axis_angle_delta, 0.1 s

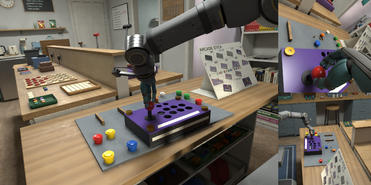R 489 181 127, -1 1 -100, 60 -80 -1, 32, tips 13 17 104, 20 62 106, 5 61 105. Base. Camera 1 498 358, 82 -47 -31, -51 -86 -6

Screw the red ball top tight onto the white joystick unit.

position: -0.1 0.0 0.1; rotation: -0.01 -0.01 1.00 34.0; gripper: 3.2; thumb: 0.0 0.0 0.0; index: 0.0 0.0 0.0; middle: 0.0 0.0 0.0
base: 0.0 0.0 0.0
